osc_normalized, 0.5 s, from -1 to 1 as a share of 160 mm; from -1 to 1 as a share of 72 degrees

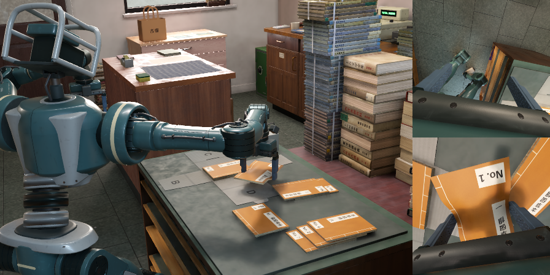R 356 -509 62, -1 0 -100, -19 -98 0, 103. L 370 154 225, 0 0 -100, 67 -74 0, 110. Base. Camera -1055 -912 726, 87 36 -34, 37 -93 -5

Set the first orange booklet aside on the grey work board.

[0.089, 0.574, -0.002, -0.004, 0.001, 0.513, -0.85, 0.000, 0.000, 0.000, 0.000, 0.000, 0.000, -1.00, 0.000, 0.000, 0.000]
